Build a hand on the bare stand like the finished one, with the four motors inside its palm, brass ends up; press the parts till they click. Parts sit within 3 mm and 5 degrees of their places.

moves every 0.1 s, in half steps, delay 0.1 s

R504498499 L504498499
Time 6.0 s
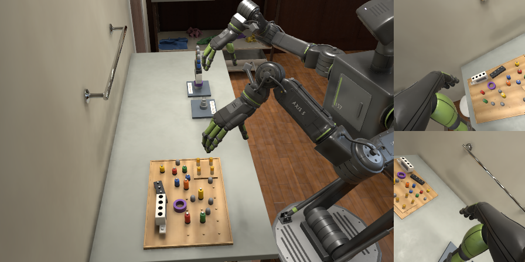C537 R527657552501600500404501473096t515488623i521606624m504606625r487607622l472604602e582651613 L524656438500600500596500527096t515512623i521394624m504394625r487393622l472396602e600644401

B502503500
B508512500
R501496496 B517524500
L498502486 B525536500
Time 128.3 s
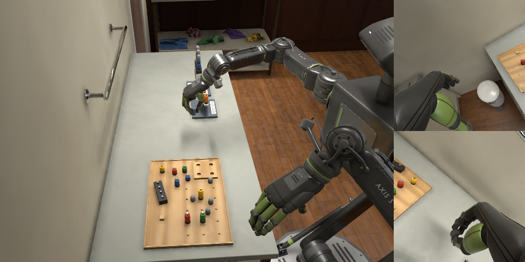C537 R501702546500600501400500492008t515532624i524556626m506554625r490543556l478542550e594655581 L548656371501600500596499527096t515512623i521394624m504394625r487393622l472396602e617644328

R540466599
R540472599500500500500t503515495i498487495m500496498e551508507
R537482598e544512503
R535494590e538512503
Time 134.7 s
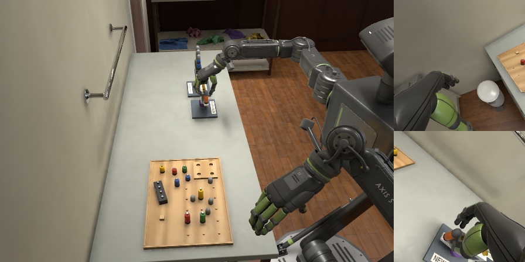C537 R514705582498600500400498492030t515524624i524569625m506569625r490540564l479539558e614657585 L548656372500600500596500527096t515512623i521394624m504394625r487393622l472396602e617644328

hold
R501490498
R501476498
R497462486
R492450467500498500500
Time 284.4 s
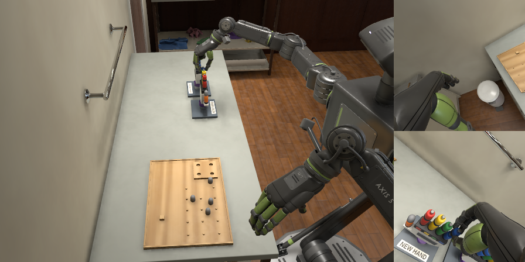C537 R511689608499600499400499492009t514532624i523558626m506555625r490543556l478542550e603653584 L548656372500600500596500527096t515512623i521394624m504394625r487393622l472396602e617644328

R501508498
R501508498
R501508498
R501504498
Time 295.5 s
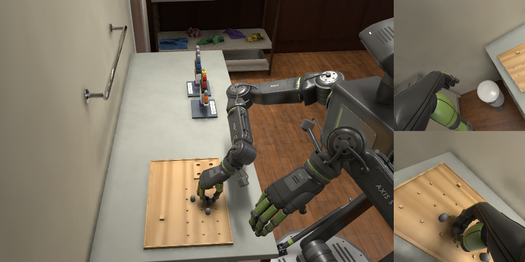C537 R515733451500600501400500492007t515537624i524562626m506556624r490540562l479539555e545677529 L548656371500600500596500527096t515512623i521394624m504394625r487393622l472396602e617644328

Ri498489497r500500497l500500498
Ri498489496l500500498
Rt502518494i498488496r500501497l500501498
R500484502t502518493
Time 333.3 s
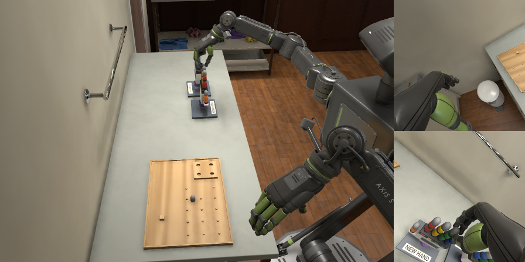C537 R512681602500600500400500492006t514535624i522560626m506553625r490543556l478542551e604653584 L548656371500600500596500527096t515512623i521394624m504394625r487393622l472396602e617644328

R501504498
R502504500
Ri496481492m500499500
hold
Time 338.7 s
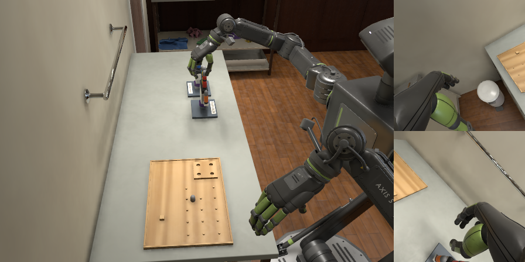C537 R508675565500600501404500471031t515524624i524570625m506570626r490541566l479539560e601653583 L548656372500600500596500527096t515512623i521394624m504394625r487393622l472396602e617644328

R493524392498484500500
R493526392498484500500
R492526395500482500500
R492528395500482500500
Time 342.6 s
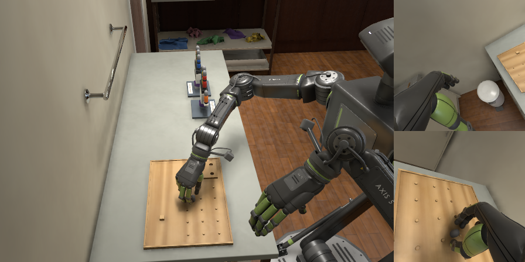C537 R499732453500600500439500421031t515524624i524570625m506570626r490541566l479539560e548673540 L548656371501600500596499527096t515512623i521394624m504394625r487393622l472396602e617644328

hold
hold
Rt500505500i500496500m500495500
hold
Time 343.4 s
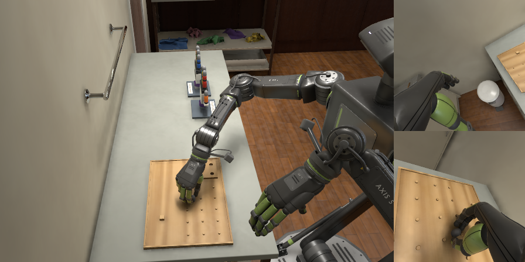C537 R499733454500600500439500421019t515530624i524565625m506563626r490541566l479539560e549673540 L548656371500600500596500527096t515512623i521394624m504394625r487393622l472396602e617644328

Rt500504500i500496500m500494500
Rt500504500i500496500m500494500
Rt500499500i500495500m500499499
Rt500499500i500495500
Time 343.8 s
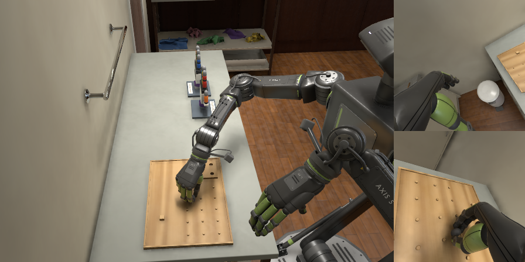C537 R499733454500600500439500421012t515532625i524560625m506558626r490541566l479539560e549673540 L548656371500600500596500527096t515512623i521394624m504394625r487393622l472396602e617644328

Rt500506498i500499499m500496498
Rt501516495i499497498m500492497r500500497l500500498
hold
Rt502516495i499494498m500493497r500500497l501500497
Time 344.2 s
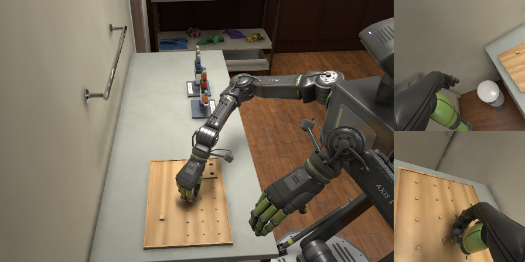C537 R499733454500600500439500421009t515534624i524560625m506556625r490541565l479539559e549673540 L548656371500600500596500527096t515512623i521394624m504394625r487393622l472396602e617644328

Ri499493498m500492497r500500497l501501497
hold
Rr500500497l500500498
R502496501t500515495r500500497l500500498
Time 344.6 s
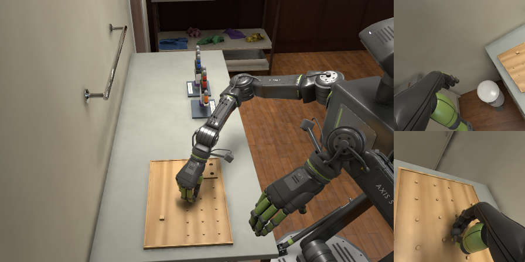C537 R499733454500600500439500421009t516534624i524559625m507556625r490541561l479540555e549673540 L548656371500600500596500527096t515512623i521394624m504394625r487393622l472396602e617644328

R502484501
R501466506m499491496r500501497l500501498
R502444522500504502500e503468520
R505430542500506502500
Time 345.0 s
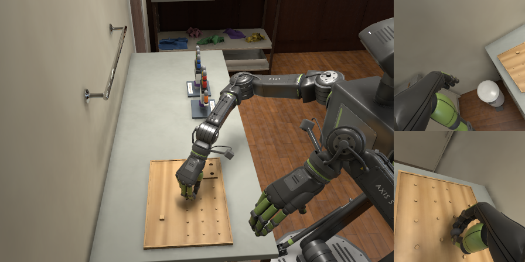C537 R500729455500600500439500421009t516534624i524559625m507556626r490541558l478541553e549672541 L548656371501600500596499527096t515512623i521394624m504394625r487393622l472396602e617644328

R508424564500510500500r500501498l500501498
R510426578500512498500
R510428586500514500500t501517494i498493497m499490495r500501499
R509434591500514500500t501519494i498492497r499501499
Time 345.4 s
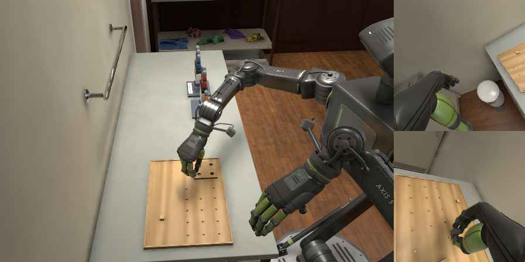C537 R501713469500600500433500426009t516534624i524559625m507556625r490542556l478542551e553664551 L548656371500600500596500527096t515512623i521394624m504394625r487393622l472396602e617644328

R509438593500514500500t501521493i498491497m499489494
R510440595500514500500
R510442596501514498500
R510444596501514498500
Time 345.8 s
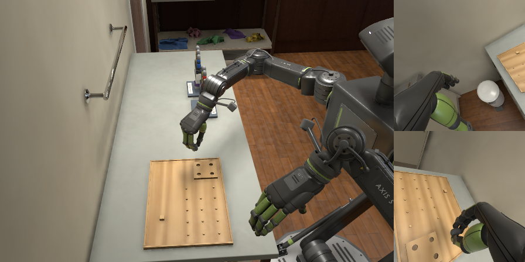C537 R502699491500600500424500435008t516534624i524559625m507556625r489543556l478542551e567658567 L548656371500600500596500527096t515512623i521394624m504394625r487393622l472396602e617644328

R510448596500514500500
R510450596500516500500
R511450598500516500500
R511452600502516500500
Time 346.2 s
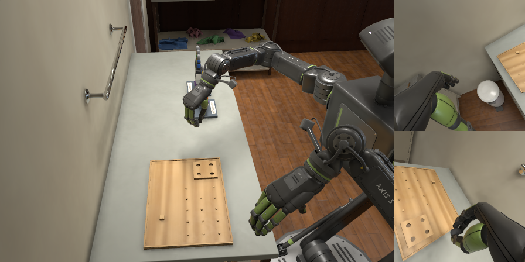C537 R504689510500600500418500442008t516534624i524559625m507556625r489543556l478542551e577656574 L548656371501600500596500527096t515512623i521394624m504394625r487393622l472396602e617644328

R510454603502516500500
R509456601500516500500
R510458603500516500500
R512460602502516500500
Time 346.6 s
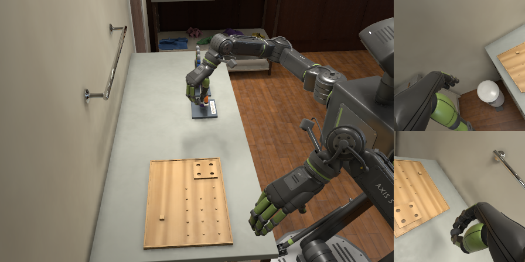C537 R505680532500600500412500452008t516534624i524559625m507556625r489543556l478542551e588654579 L548656371501600500596499527096t515512623i521394624m504394625r487393622l472396602e617644328

R512462602500516500500
R512464602500516500500m498488494
R510466605500516500500
R511468607502518500500
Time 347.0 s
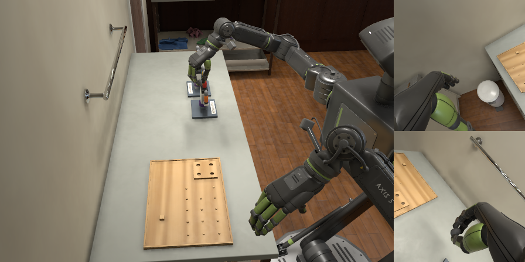C537 R507672555500600500407500463008t516535624i524560625m506556625r489543556l478542551e596653582 L548656371501600500596500527096t515512623i521394624m504394625r487393622l472396602e617644328

R511472607502518500500t499513495i499493497m501493496r500501500
R511476607502516500500i498491497m501497499
R511482607502516500500t498511496i498488496m501501501
R511490607500518500500t498512496
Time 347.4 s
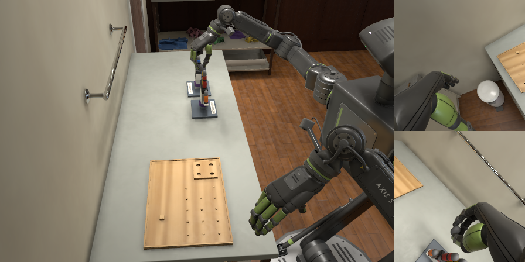C537 R509667578500600500403500475004t517537623i525562626m506549622r490543556l478542551e598652583 L548656372500600500596500527096t515512623i521394624m504394625r487393622l472396602e617644328

R511502607500518500500t499513496i497485495
R512514602502516500500t501510497i496487496
R510538586502514500500t504512496i496486495
R507558566502512501500t504514495i496484494m500499500e511508503 Le500500498
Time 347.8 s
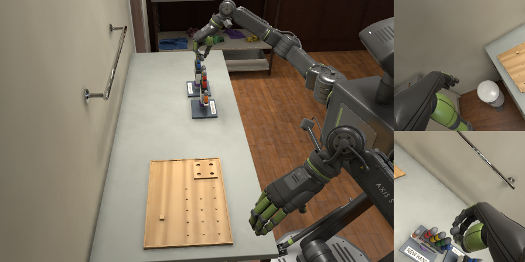C537 R511671603501600500401501489002t514538623i525563626m506549622r490543556l478542551e598652583 L548656372500600500596500527096t515512623i521394624m504394625r487393622l472396602e617644328

R506560538t503515494
R503546514i496483493m500501500
R502526500
hold
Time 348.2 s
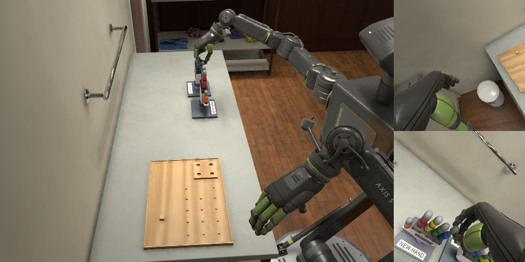C537 R511681608500600501400500492002t514538623i525563626m505548622r490543556l478542551e601654583 L548656372500600500596500527096t515512623i521394624m504394625r487393622l472396602e617644328

R501498496500500500500
hold
Rt503515495m500502502
hold
R499496496
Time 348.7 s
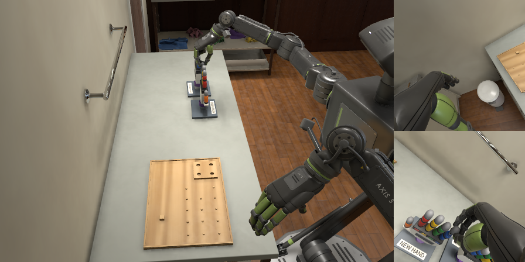C537 R511682608500600501400500492002t514539623i524563626m505548622r490543556l478542551e601654583 L548656371500600500596500527096t515512623i521394624m504394625r487393622l472396602e617644328

hold
R501496496
Rt504515494i497481493
hold
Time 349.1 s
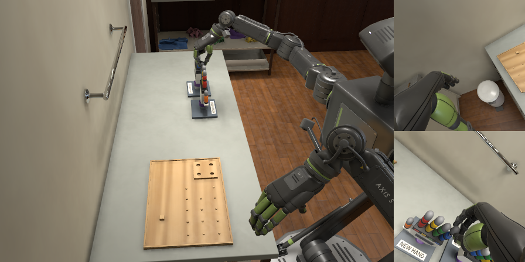C537 R511682608500600501400500492002t514539623i524563626m505548622r490543556l478542551e601654583 L548656371500600500596500527096t515512623i521394624m504394625r487393622l472396602e617644328

hold
R504498501502500500500t504511495i496482493m501504502
R507500502502500501500t504508497i496484494m501505503
R507504502502500501500
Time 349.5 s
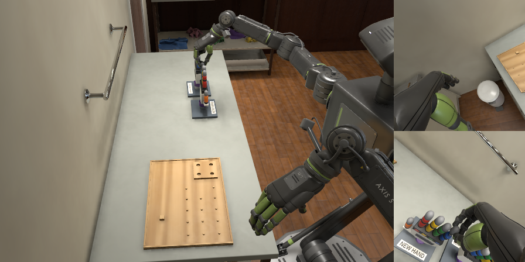C537 R511682608500600501400500492002t514539623i525563626m505549622r490543556l478542551e601654583 L548656371500600500596500527096t515512623i521394624m504394625r487393622l472396602e617644328

R504506501m501506503
R502506500
R501506498
R501506498
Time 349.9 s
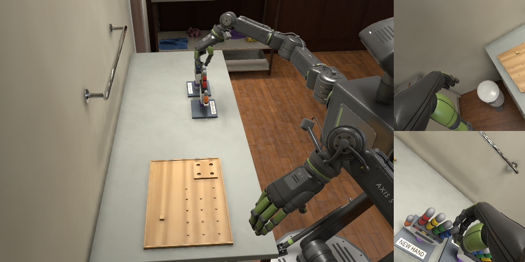C537 R512683608500600502400500492004t515538623i525562626m506550623r490543556l478542551e603654584 L548656372500600500596500527096t515512623i521394624m504394625r487393622l472396602e617644328

R501504498
R502504500
R502504500t504511497m500503502
Rt504513496i496483494
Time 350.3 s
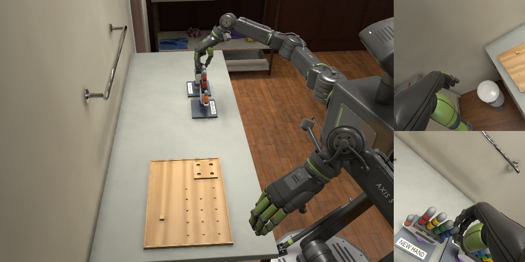C537 R512684608500600502400500492004t515538623i525562626m506550623r490543556l478542551e603654584 L548656371500600500596500527096t515512623i521394624m504394625r487393622l472396602e617644328

Rt505515495i496482493m500501501
Rt505516494i496481492
Rt505515494i497481493
R501504498t505517493i497480492
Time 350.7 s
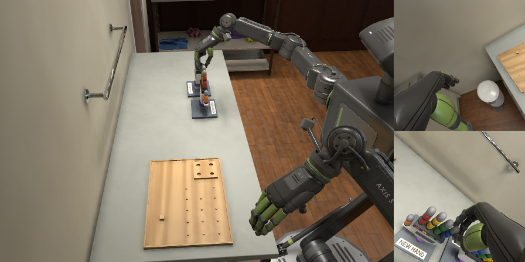C537 R512685608499600502400500492003t515538623i524563626m506550623r490543556l478542551e603654584 L548656371500600500596500527096t515512623i521394624m504394625r487393622l472396602e617644328

R502510500t505519492i497479491m500501500
R502518500i496479491
R502522501i495479491m500499500
R505526503
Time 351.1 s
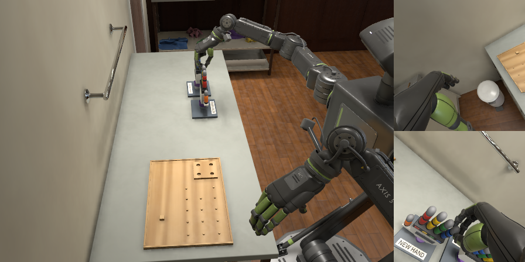C537 R512685608499600502400499492002t514539623i526561625m506550623r490543556l478542551e603654584 L548656371500600500596500527096t515512623i521394624m504394625r487393622l472396602e617644328

R503532505t508518493i494482493m500499500
R503530505
R504530507t505520492i497486496m500494496
hold
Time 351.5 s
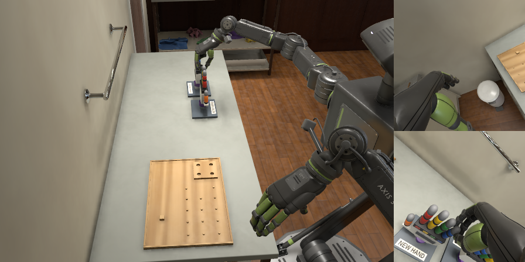C537 R512687608497600502400497492002t513539623i523562625m506549623r490543556l478542551e604654584 L549656371500600500596500527096t515512623i521394624m504394625r487393622l472396602e617644328

R501522504
R500512502
R500504500
R500500498
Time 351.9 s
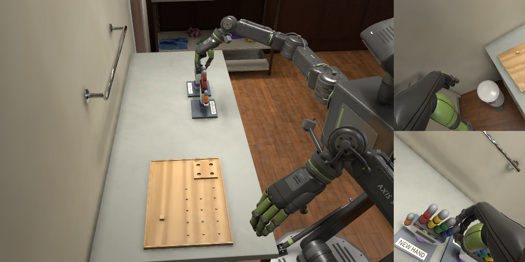C537 R512687609498600502400499492001t514540622i526563626m507549622r490543556l478542551e604654584 L548656371500600500596500527096t515512623i521394624m504394625r487393622l472396602e617644328

R501500496
R501500498
hold
hold
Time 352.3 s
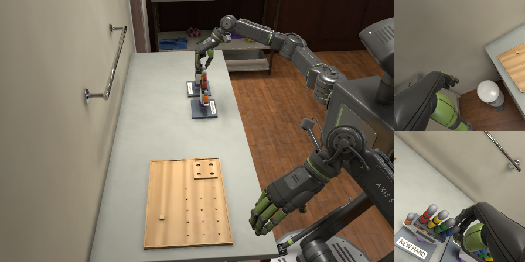C537 R512687609499600502400499492001t514539623i526563626m507549622r490543556l478542551e604654584 L548656372500600500596500527096t515512623i521394624m504394625r487393622l472396602e617644328

R499496496
R499494496
Rt503517493i496486495m499497498
R501494496
Rt502513495i496489496m499499499
